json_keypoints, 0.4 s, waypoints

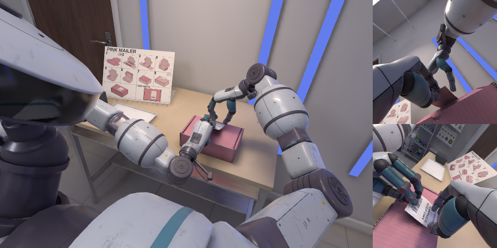R 833 -95 922, -1 4 -100, 9 100 4, 31, tips 22 32 154, 30 84 155, 6 84 155. L 753 -78 921, 93 -2 -36, -36 1 -93, 0, tips 21 -50 152, 29 -66 154, 6 -67 154. Base. Camera 43 -249 1445, 76 30 -58, 39 -92 4
{"right": {"points": [833.9, -99.8, 1041.4, 830.5, -120.7, 920.6, 835.1, -69.9, 922.5], "thumb": [21.6, 32.1, 153.6], "index": [29.6, 83.5, 154.5], "middle": [6.0, 83.6, 154.8]}, "left": {"points": [640.6, -75.7, 963.9, 748.9, -78.2, 911.4, 756.1, -78.4, 930.1], "thumb": [20.7, -49.5, 152.4], "index": [29.3, -66.0, 154.3], "middle": [5.6, -66.9, 154.0]}, "base": [0.0, 0.0, 0.000]}

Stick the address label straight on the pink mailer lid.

{"right": {"points": [833.9, -85.0, 1013.8, 830.9, -105.5, 892.9, 835.3, -54.9, 894.9], "thumb": [21.7, 32.2, 153.6], "index": [29.6, 84.2, 155.0], "middle": [6.0, 84.1, 154.9]}, "left": {"points": [641.3, -75.2, 964.5, 749.6, -77.7, 912.0, 756.8, -77.9, 930.7], "thumb": [20.1, -56.6, 150.1], "index": [29.2, -61.7, 152.9], "middle": [5.8, -64.2, 152.9]}, "base": [0.4, 0.4, 0.000]}
